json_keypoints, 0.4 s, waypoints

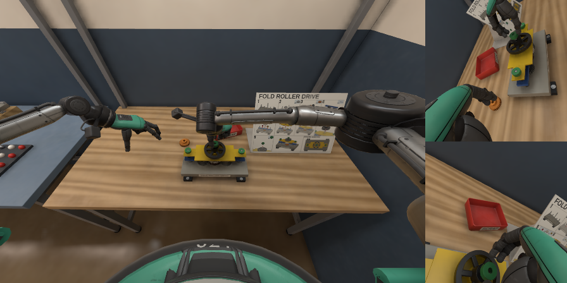R 465 -9 186, 0 0 -100, 93 -38 0, 35, tips 15 22 124, 24 71 126, 6 72 126, -10 40 66, -22 39 59. L 449 265 195, 0 0 -100, -56 83 0, 96, tips 15 12 123, 24 -105 124, 6 -106 125, -10 -40 66, -22 -39 60. Base. Head 0 47. Camera 90 0 605, 66 0 -75, 0 -100 0
{"right": {"points": [465.3, -9.1, 305.9, 439.6, 1.7, 186.1, 490.3, -18.9, 185.8], "thumb": [15.2, 22.0, 124.5], "index": [23.9, 71.4, 125.6], "middle": [6.5, 71.8, 125.6], "ring": [-9.7, 40.3, 66.0], "little": [-21.5, 38.8, 59.4]}, "left": {"points": [449.5, 265.4, 315.2, 416.5, 313.5, 195.4, 481.6, 217.5, 195.0], "thumb": [15.1, 12.3, 123.0], "index": [23.9, -105.4, 124.3], "middle": [5.9, -106.2, 125.3], "ring": [-9.7, -40.1, 65.7], "little": [-21.7, -38.9, 59.8]}, "base": [0.0, 0.0, 0.000], "head": [0.001, 0.821]}

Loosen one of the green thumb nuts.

{"right": {"points": [463.9, -8.2, 298.1, 449.9, 14.2, 178.0, 477.9, -32.4, 178.3], "thumb": [15.3, 22.1, 124.5], "index": [23.9, 71.6, 125.6], "middle": [6.5, 72.0, 125.6], "ring": [-9.8, 40.3, 65.6], "little": [-21.1, 39.1, 58.7]}, "left": {"points": [449.4, 265.3, 315.3, 416.5, 313.3, 195.4, 481.6, 217.3, 195.2], "thumb": [15.0, 12.0, 123.1], "index": [23.5, -105.6, 124.3], "middle": [5.5, -106.2, 125.3], "ring": [-9.8, -40.4, 65.7], "little": [-21.6, -38.9, 59.7]}, "base": [0.0, 0.1, 0.000], "head": [0.001, 0.819]}
